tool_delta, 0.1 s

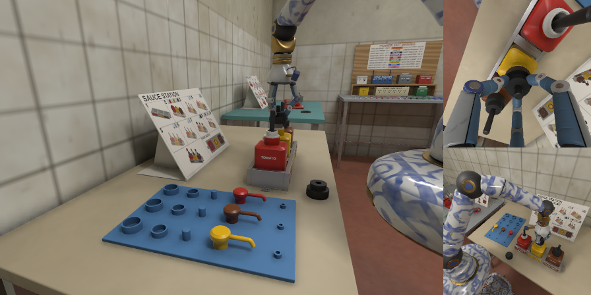R 190 116 800, -1 100 0, -96 -1 28, 35, tips 0 -24 146, 23 13 146, -22 13 146. Base. Camera 314, 0 29 96, 100 2 0

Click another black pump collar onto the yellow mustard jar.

R500500521500500500485t500522489i473485484m526485485 B500500500
